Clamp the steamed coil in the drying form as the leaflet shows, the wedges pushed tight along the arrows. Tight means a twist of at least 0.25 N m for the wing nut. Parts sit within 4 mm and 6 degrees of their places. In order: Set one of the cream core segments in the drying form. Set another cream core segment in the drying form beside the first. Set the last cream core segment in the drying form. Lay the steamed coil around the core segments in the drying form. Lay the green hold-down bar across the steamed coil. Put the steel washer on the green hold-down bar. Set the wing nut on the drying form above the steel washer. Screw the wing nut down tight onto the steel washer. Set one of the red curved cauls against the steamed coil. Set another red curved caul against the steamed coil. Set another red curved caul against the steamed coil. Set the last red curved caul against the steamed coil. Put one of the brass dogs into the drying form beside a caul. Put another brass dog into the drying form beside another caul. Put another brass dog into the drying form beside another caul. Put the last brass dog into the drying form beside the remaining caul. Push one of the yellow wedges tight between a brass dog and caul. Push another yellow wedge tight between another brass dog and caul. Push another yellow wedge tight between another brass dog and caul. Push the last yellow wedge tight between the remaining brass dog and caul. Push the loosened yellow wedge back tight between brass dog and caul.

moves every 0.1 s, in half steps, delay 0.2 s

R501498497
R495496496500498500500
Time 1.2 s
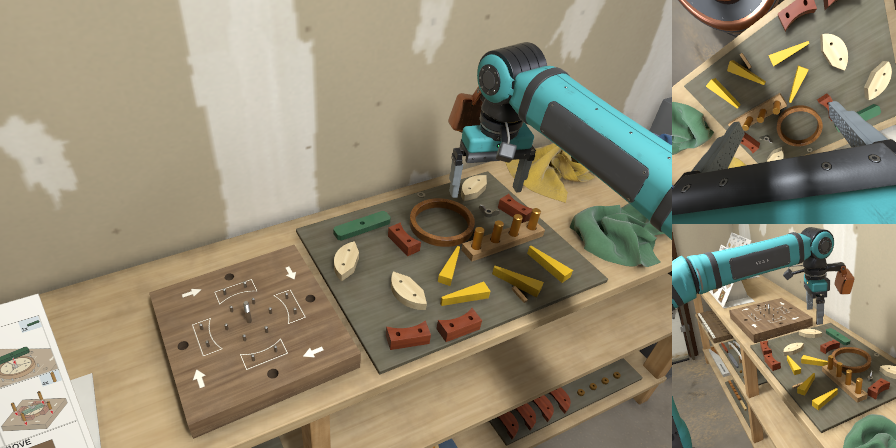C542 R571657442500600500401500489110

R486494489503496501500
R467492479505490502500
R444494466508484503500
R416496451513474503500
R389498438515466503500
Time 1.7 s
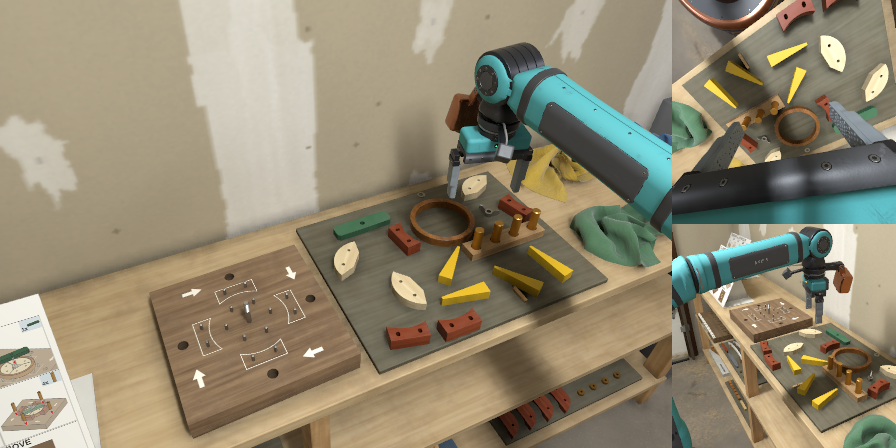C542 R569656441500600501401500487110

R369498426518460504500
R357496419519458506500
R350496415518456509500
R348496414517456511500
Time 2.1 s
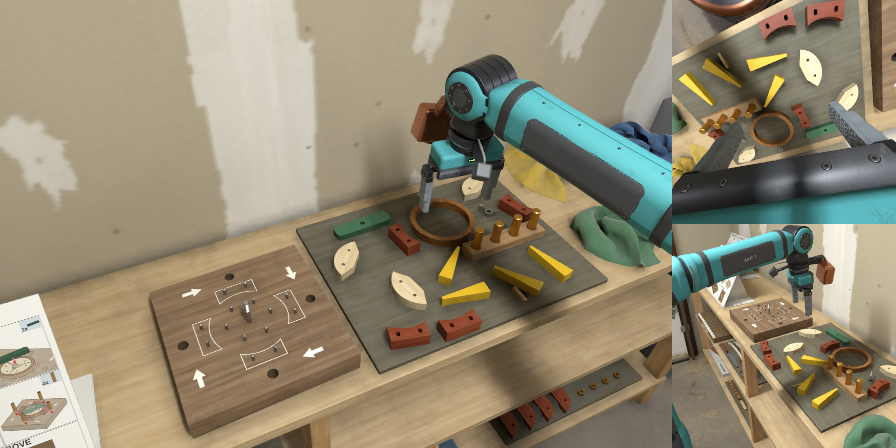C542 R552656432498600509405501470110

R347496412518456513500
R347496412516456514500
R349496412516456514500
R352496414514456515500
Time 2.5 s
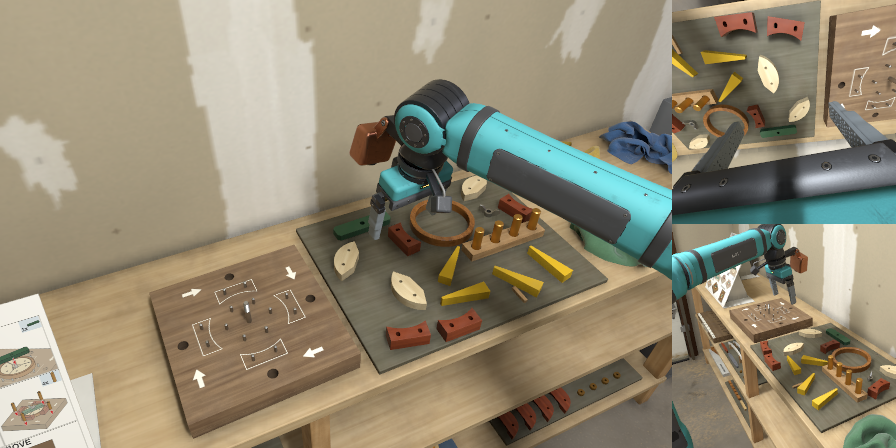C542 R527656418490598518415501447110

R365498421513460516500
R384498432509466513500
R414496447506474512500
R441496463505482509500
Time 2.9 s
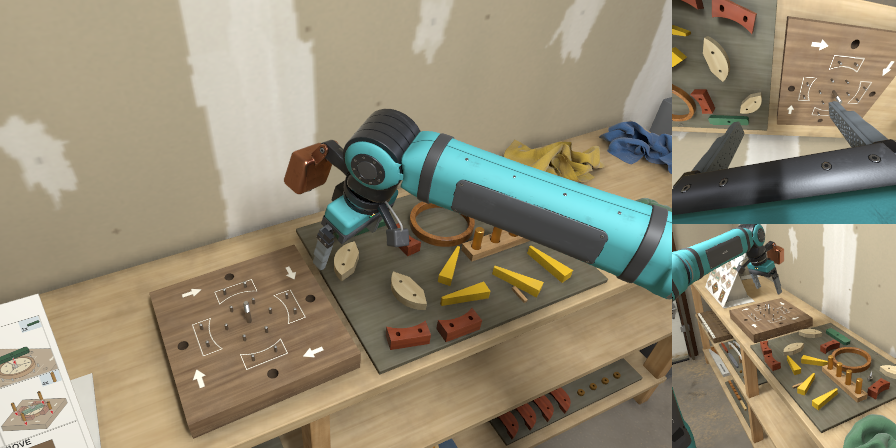C542 R503656404478595523431501428110

R467496479
R486496489
R495496496499498503500
hold
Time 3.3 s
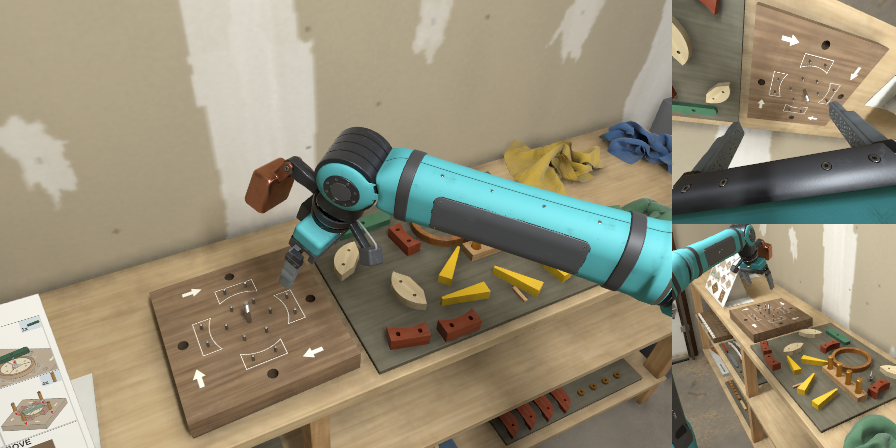C542 R490656397471593523440501420110

hold
hold
hold
hold
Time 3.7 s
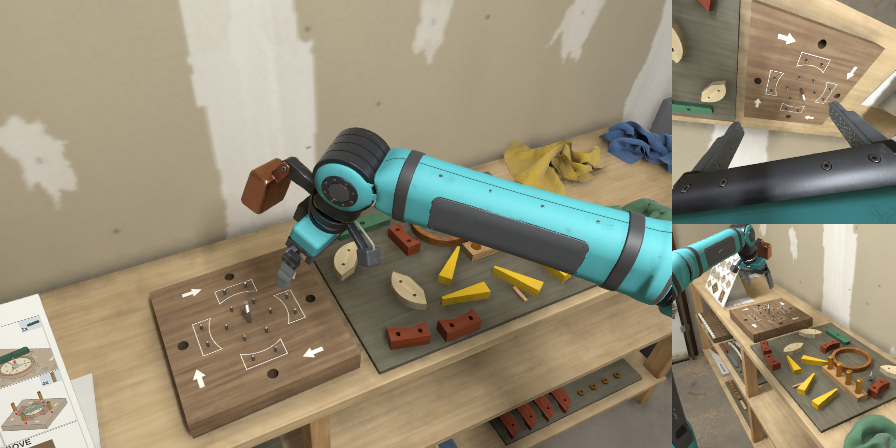C542 R489656397469593522441500419110

R505496497
hold
hold
R503496496
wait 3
R506508508499498498500
R511520521497496495500
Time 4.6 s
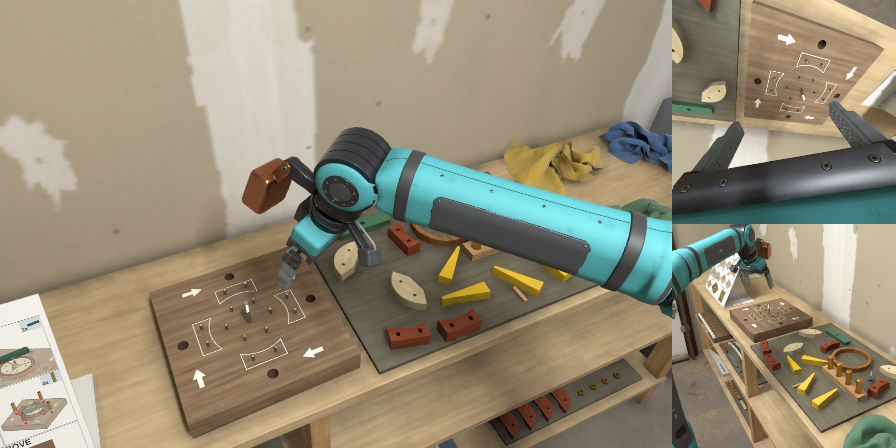C542 R490655396469593522441500419110

R520544548495490489500
R527564574491486487500
R538584604488480481500
R545594627486476478500
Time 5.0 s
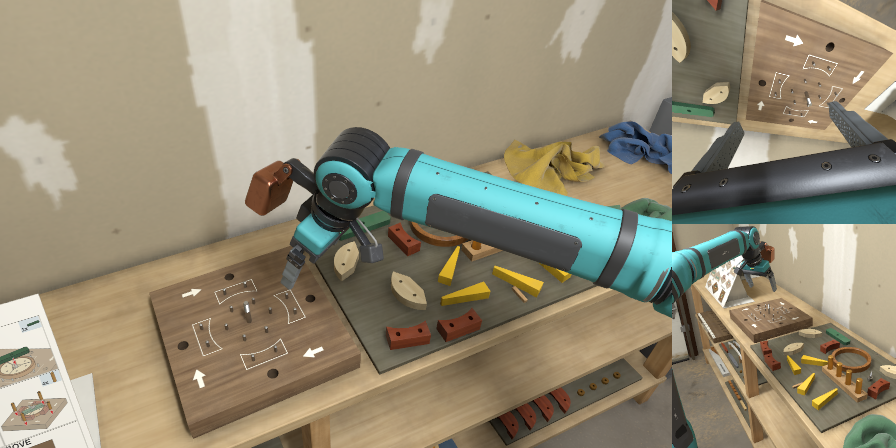C542 R491660401472594519444500417110

R553602646486474473500
R556602653487472471500
R555602647487472471500
R551600634491474473500
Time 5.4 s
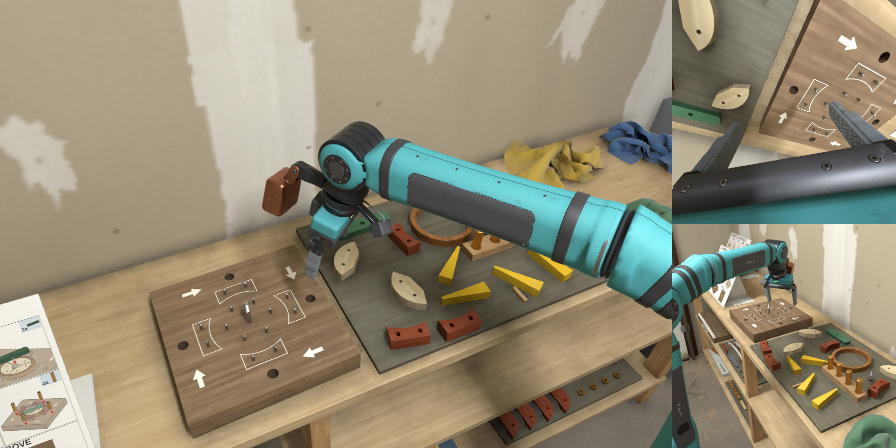C542 R498676422483598509455500410110

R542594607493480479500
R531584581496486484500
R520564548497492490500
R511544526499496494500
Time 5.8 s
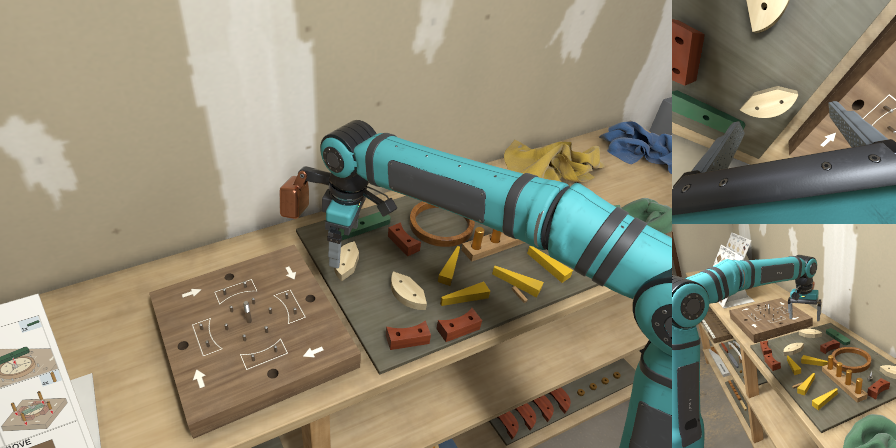C542 R506693444496600501469500405110

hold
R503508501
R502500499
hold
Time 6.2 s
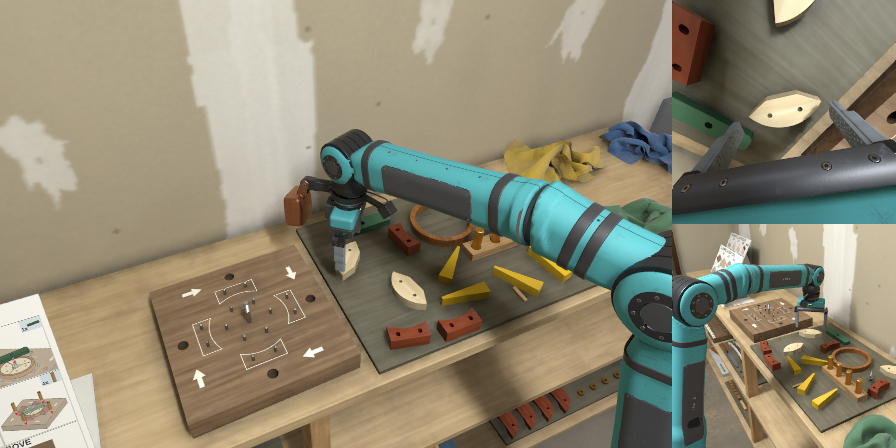C542 R508701449500600500471500404110

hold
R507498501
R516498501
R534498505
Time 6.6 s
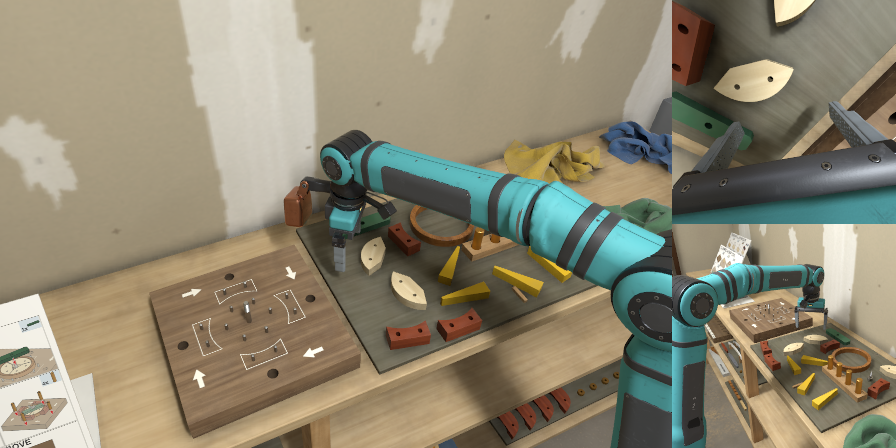C542 R508701449500600500471500404110

R549496508
R560496512
R562496511500502500500
R551496507
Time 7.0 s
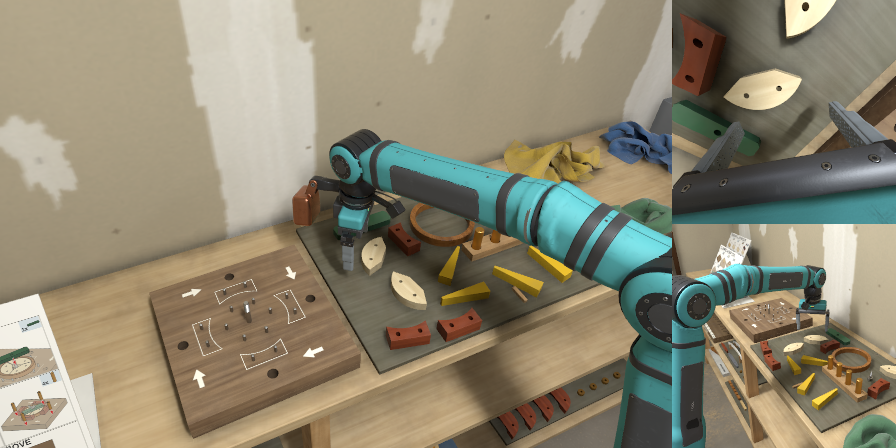C542 R513701451500600500471500404110

R536496504
R519496502
hold
hold
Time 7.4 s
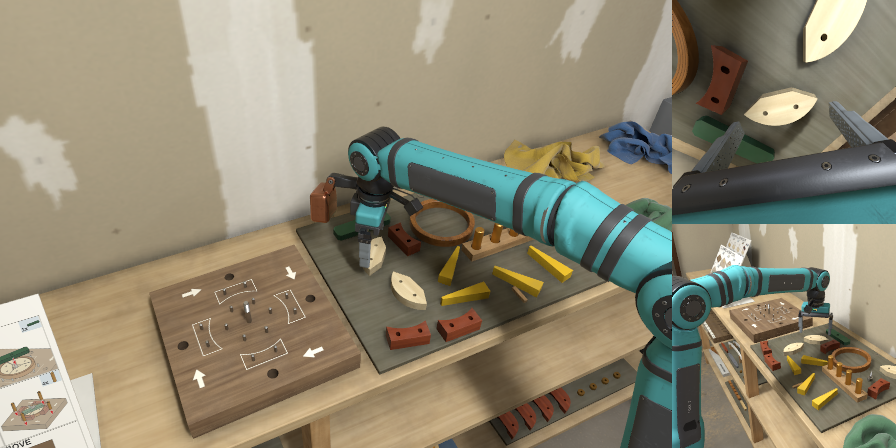C542 R521701452500600500470500405110

R504498498
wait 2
R506504499
R509510500
R509524500
R504532500
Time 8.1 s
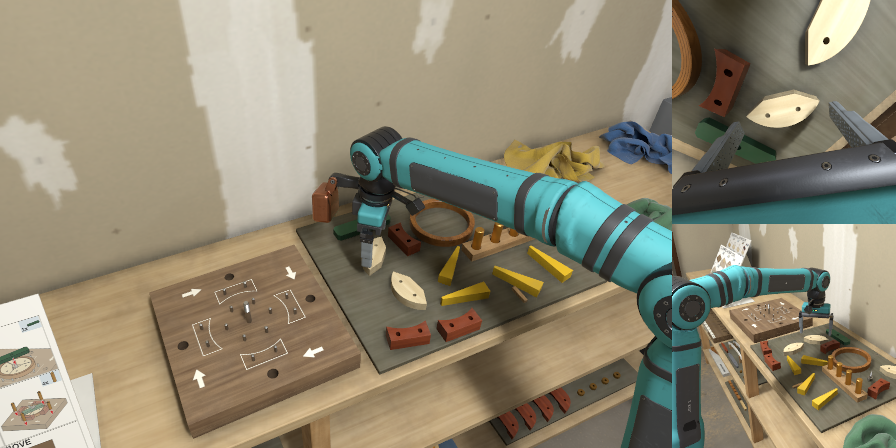C542 R522701452500600500470500405110

R502532499
R502524499
R504514498
hold
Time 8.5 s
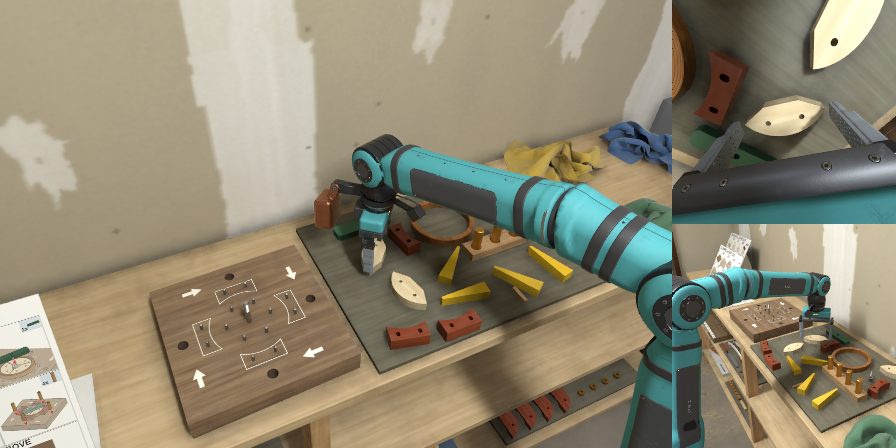C542 R522706452500600500470500405110

R502500499
hold
R502496499500500500460
R502496499500500500460
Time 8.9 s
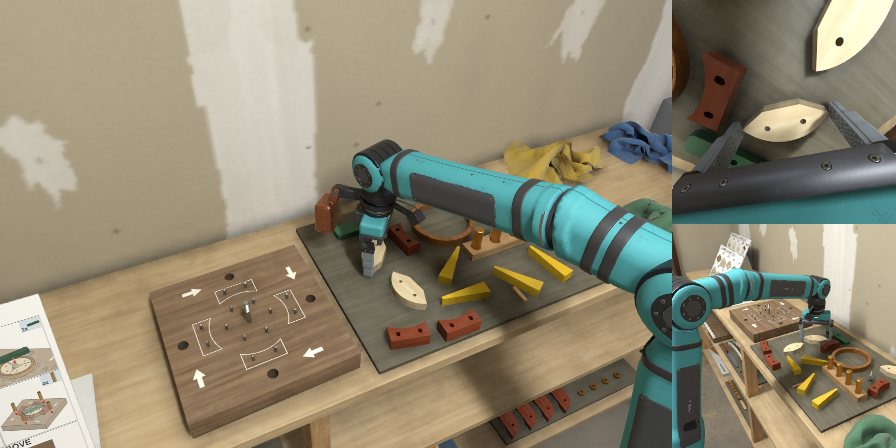C542 R522708452500600500470500405110

R502496499500500500460
R501498497500500500490
R501498497500500500490
R501498497500500500490
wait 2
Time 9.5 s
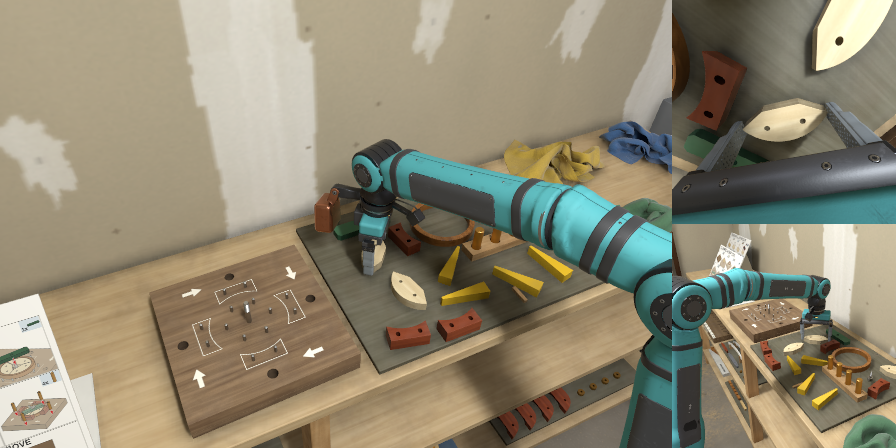C542 R522708452500600500470500405103

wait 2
R502486499
R502472499
R500446496
R494424492501502502500
R477402482501508502500
R459392472500516500500
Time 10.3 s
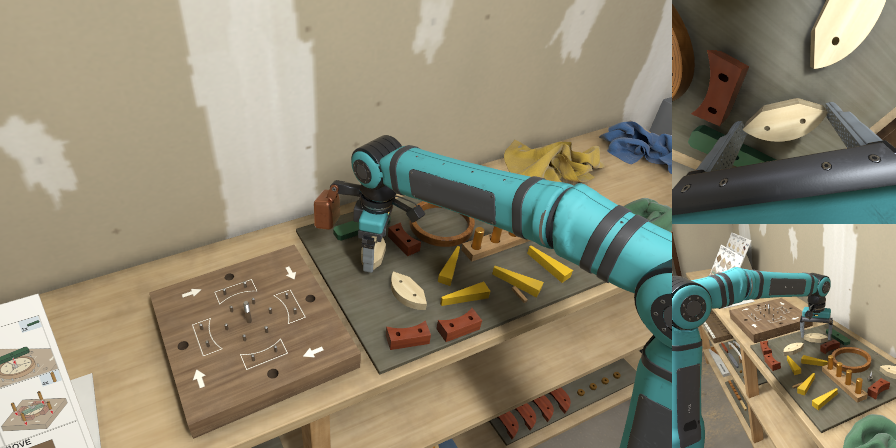C542 R522705452500600500470500405103

R430400455500526500500
R406416440500534500500
R383444425500544500500
R367466416500548500500
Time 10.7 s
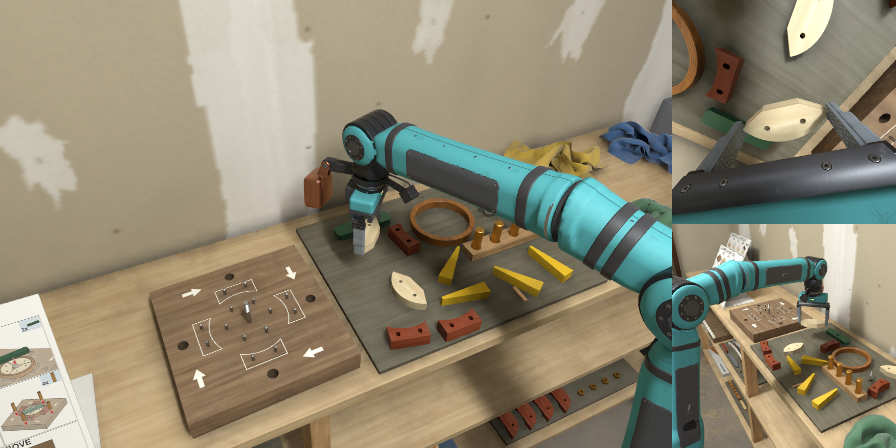C542 R516688449500600500463500407103

R359484411500552500500
R357492410501552502500
R357496410499552503500
R359498411499552503500
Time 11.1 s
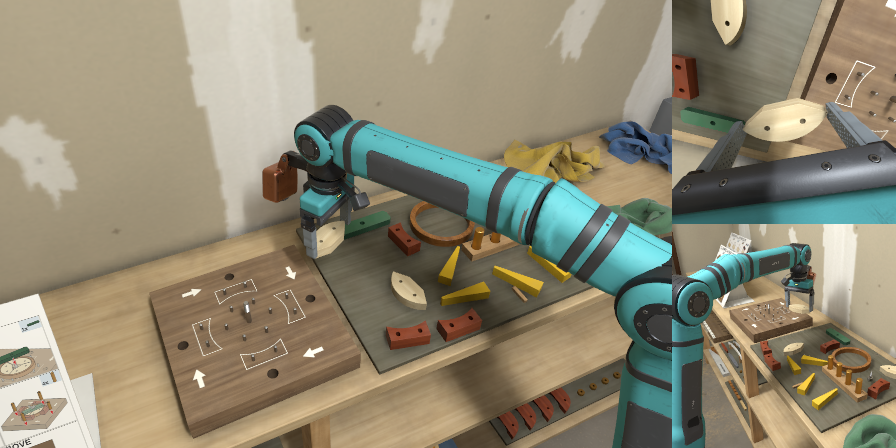C542 R495681436501600500440501420103

R367498418499548503500
R383500425499544503500
R408510439499534503500
R431524454500526500500
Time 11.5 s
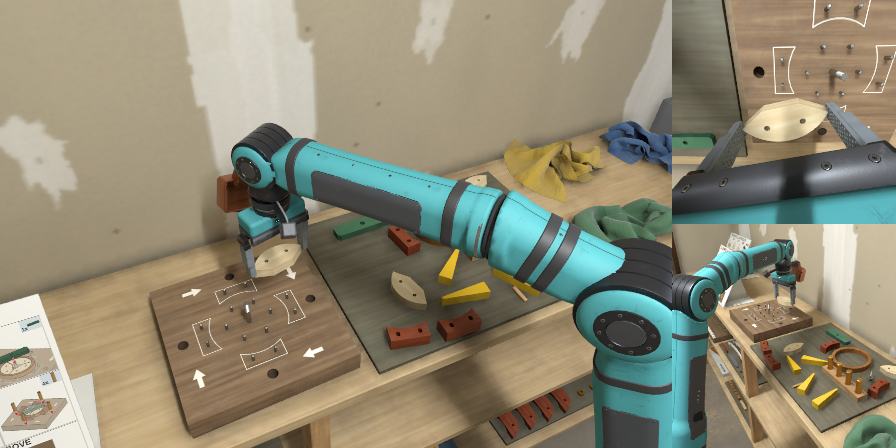C542 R471681421500600500419501441103

R459542472500516500500
R478554484
R495552494
R501538497
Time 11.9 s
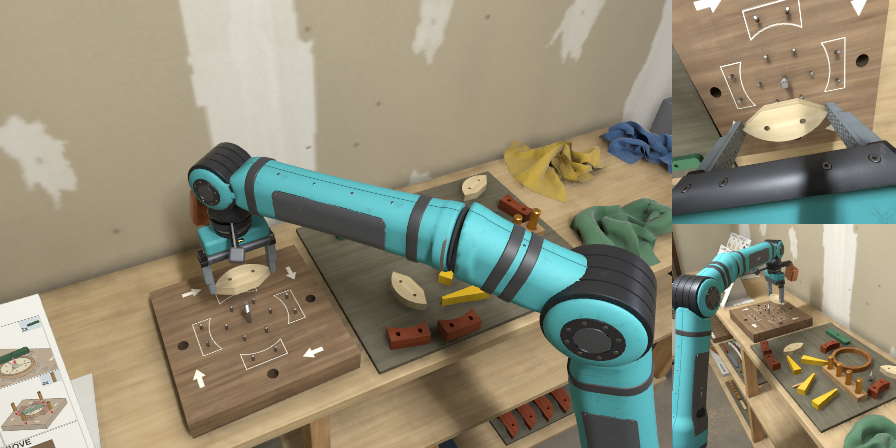C542 R458685413500600500410501456103

R502520499
hold
hold
hold
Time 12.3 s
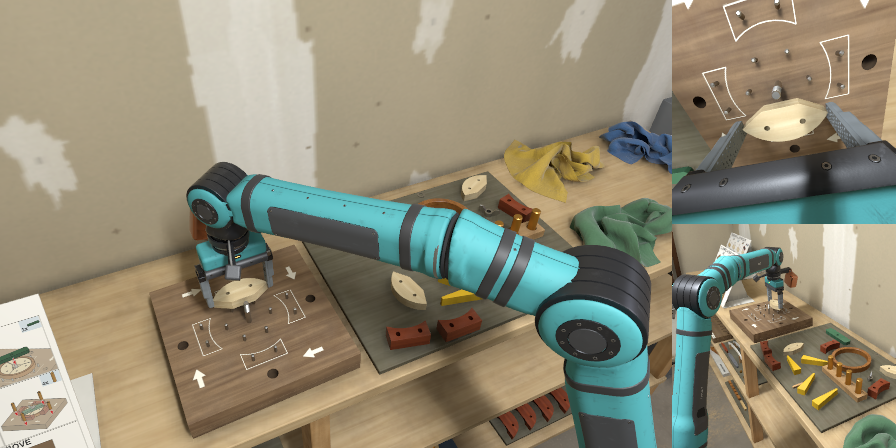C542 R457692412500600500410500457103

R504500495
R504504495
R504512495
R504518498
R504522498
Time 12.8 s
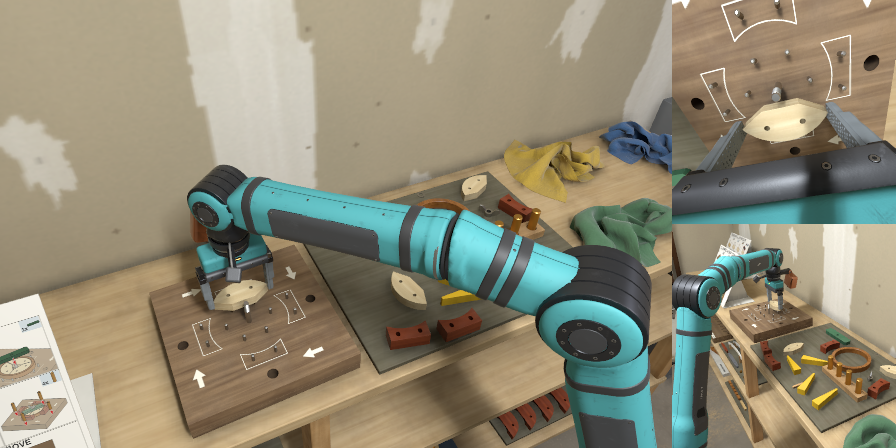C542 R457694412500600500410500457103

R504524498
R504520498
R502514499
hold
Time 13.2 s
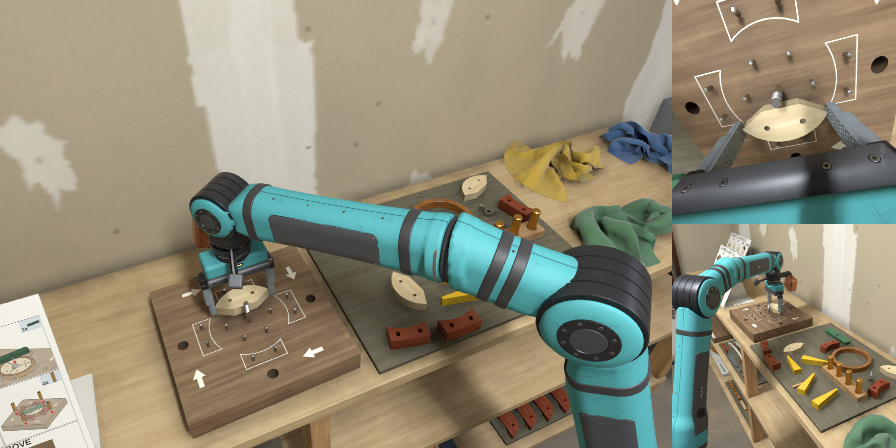C542 R457697412500600500410500457103

hold
hold
hold
R504498498500500500510
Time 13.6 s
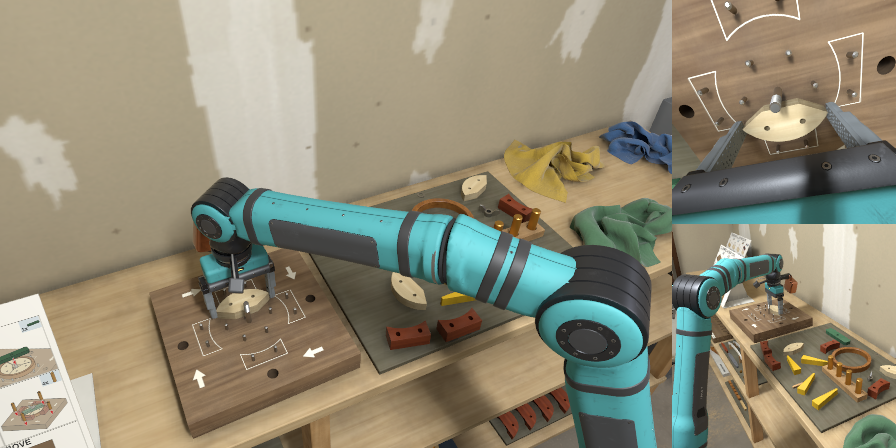C542 R457700412500600500410500457103

hold
hold
R501496497
R501490497
R501480497
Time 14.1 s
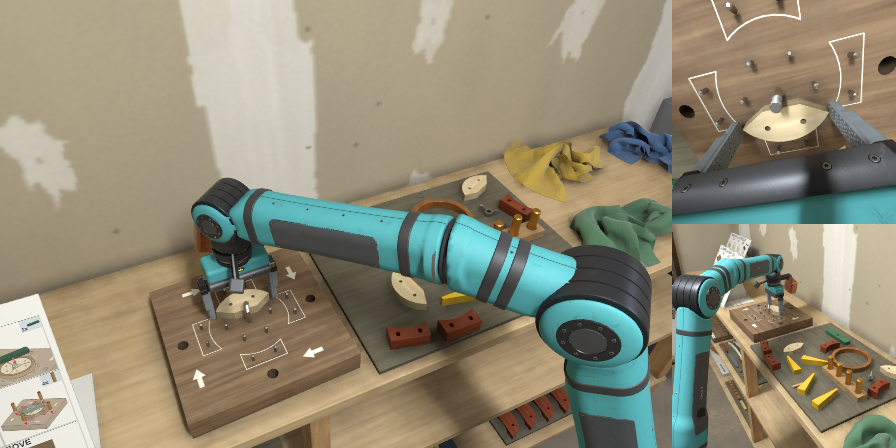C542 R457700412500600500410500457110

R502460499
R504436498
R512424501500504500500
R526426502500512500500
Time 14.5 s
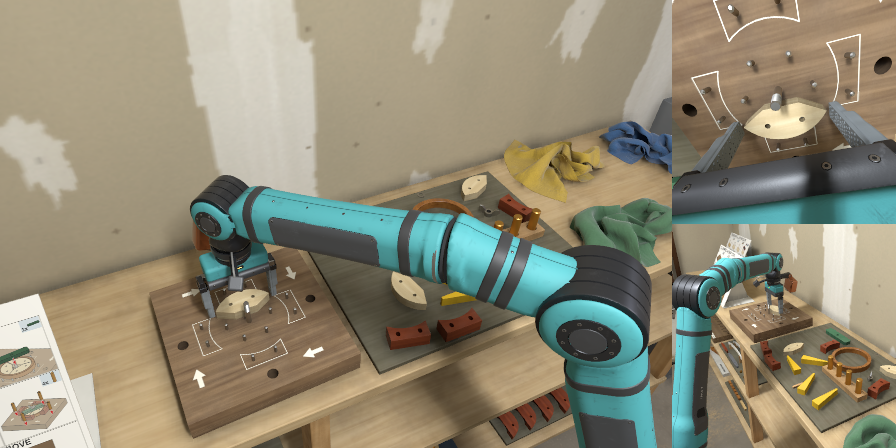C542 R457698412500600500410500457110

R551444507500524500500
R578466512500540500500
R608482517500554500500
R637492522500570500500
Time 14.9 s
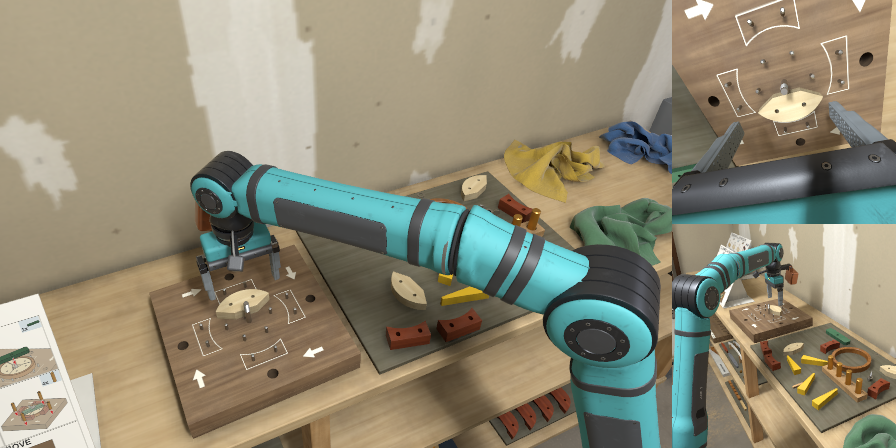C542 R459687412500600500408500460110

R658496527500578500500
R668498528500584500500
R670504529500586500500
R672516528502588499500
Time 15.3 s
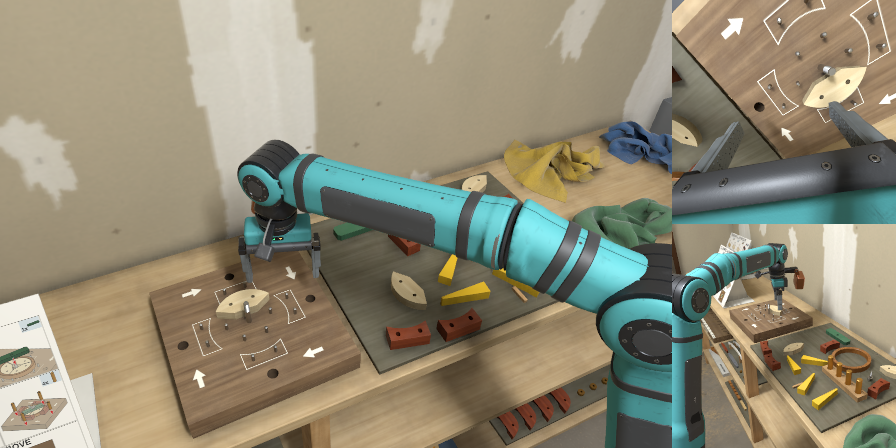C542 R477684415500600500400500492110

R670536529502586499500
R668558528502584499500
R652570525499578498500
R633570522499566498500
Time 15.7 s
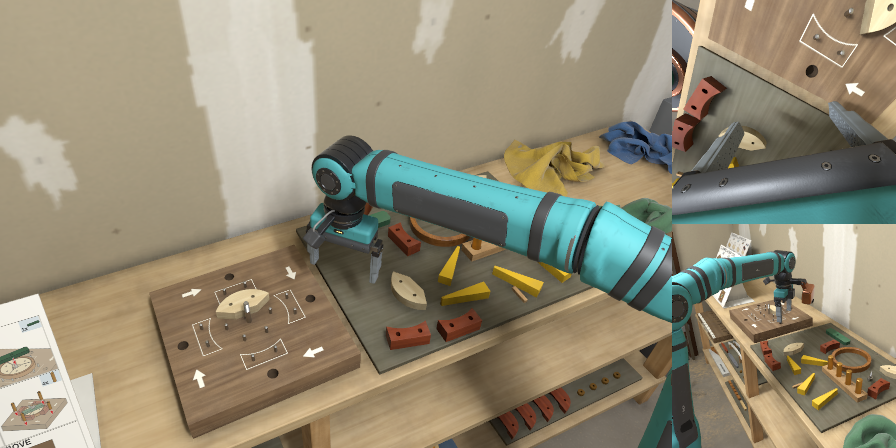C542 R508687421499600500411499546110

R603556517501552497500
R572536513502536499500
R544518507502522499500
hold
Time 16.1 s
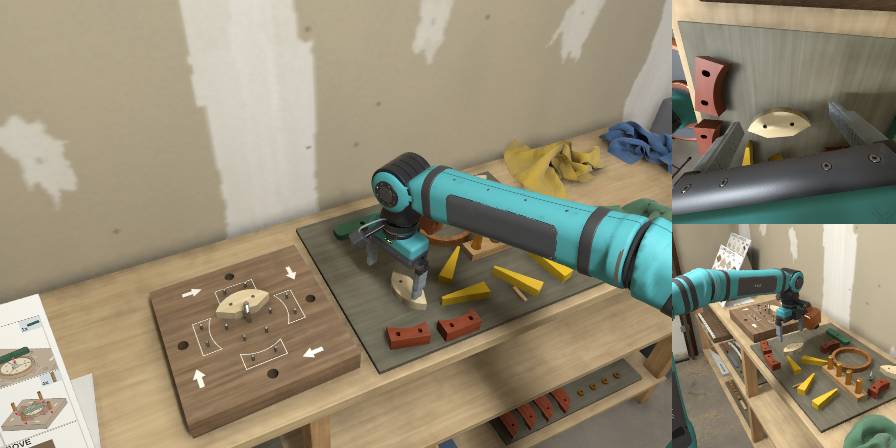C542 R531698425499600499437500578110

hold
hold
hold
R504502498
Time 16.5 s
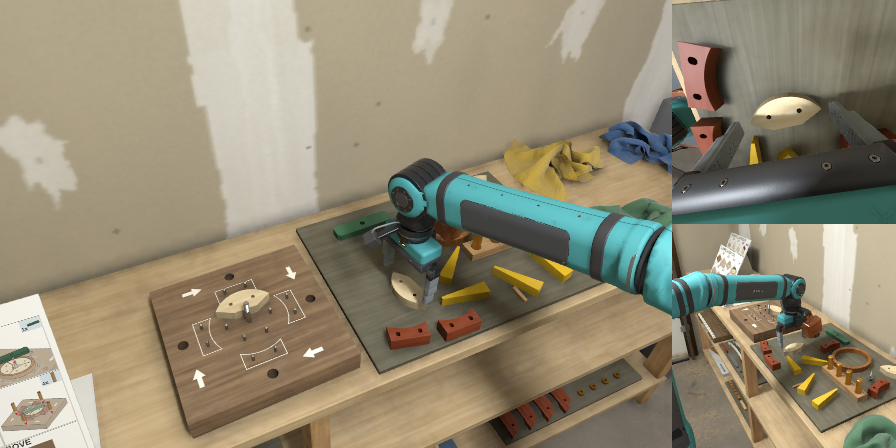C542 R537701427500600500445500583110

R504510498
R504522498
R501530497
R501528497
R501522497
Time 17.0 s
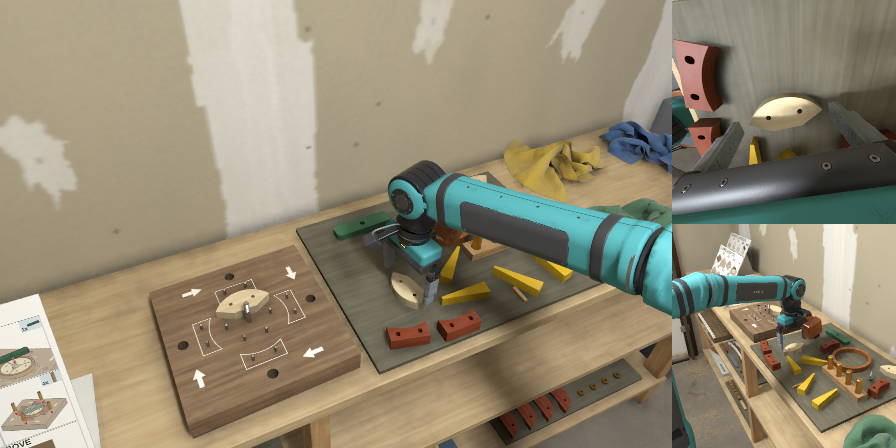C542 R537702427500600500445500583110

hold
R504504498
hold
R502498499500498500460
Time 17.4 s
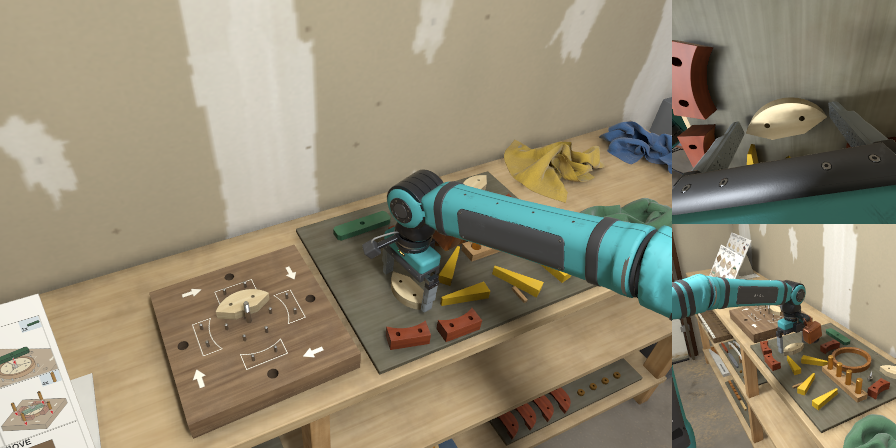C542 R537707426500600500445500583110

R502498499500498500460
R502498499500500500490
R502498499500500500490
R502498499500500500490
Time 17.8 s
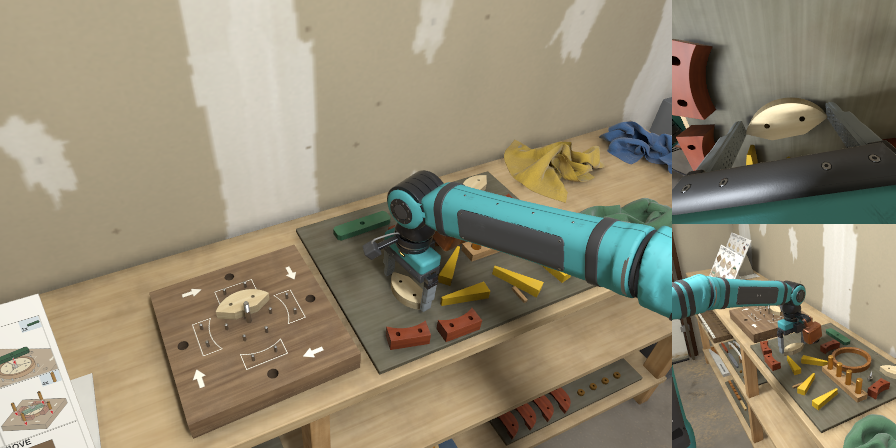C542 R537707426500600500444500583103

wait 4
R501486497
R501470497
R497440495
R489414492
R468394485500496500500
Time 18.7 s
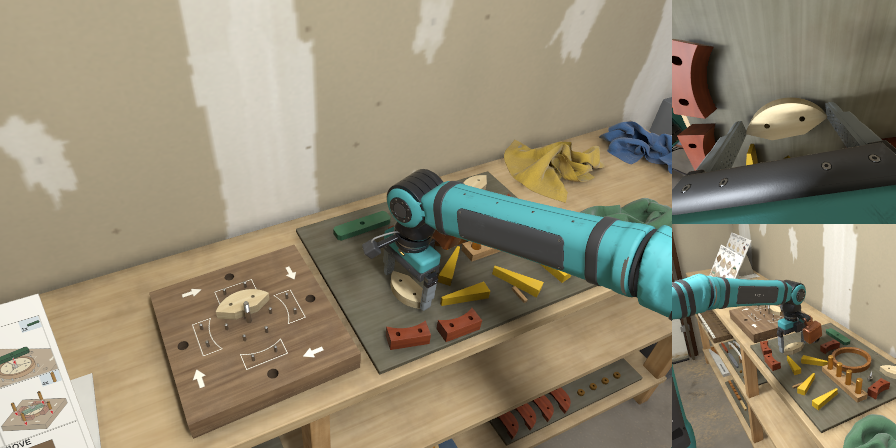C542 R537706426500600500444500583103

R441388477500492500500
R405402464500486500500
R375424454500482500500
R352454444500480500500
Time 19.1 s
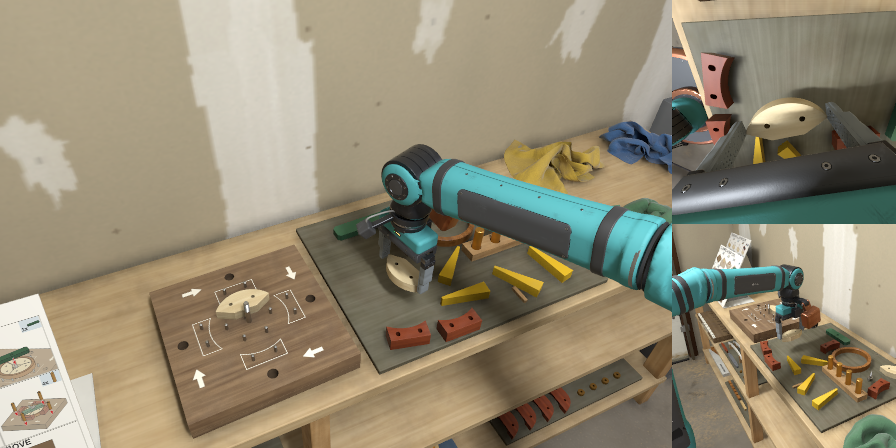C542 R532691425500600500443500582103

R338476439498478501500
R332490436498478501500
R329496435499476503500
R329498435499478503500
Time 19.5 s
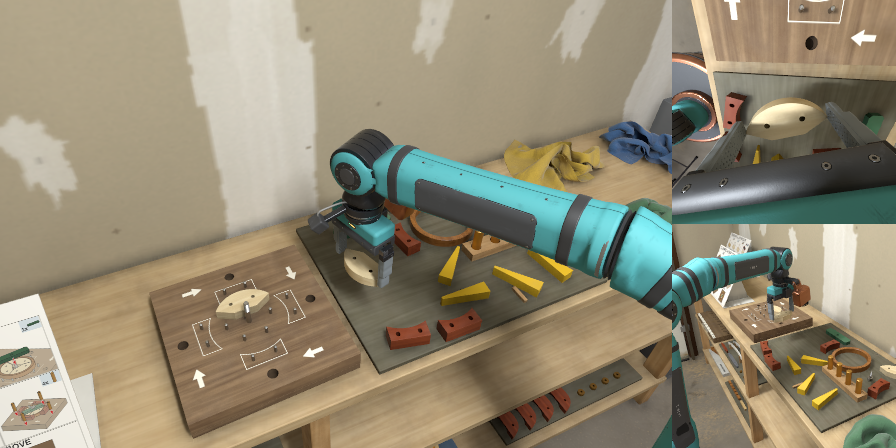C542 R513681418501600501436500576103

R330500437499478503500
R338500439498478501500
R352502444498480501500
R379510452498484501500
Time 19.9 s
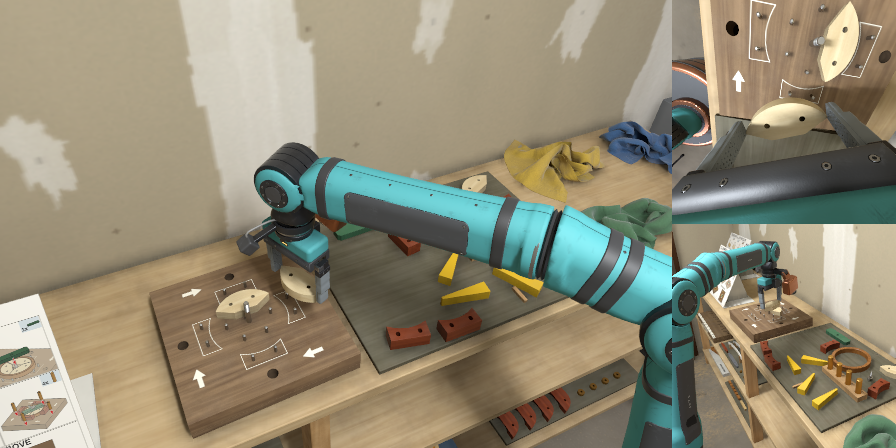C542 R481680406500600500425500566103

R407522463501488502500
R441542477501492502500
R469556487
R488556495
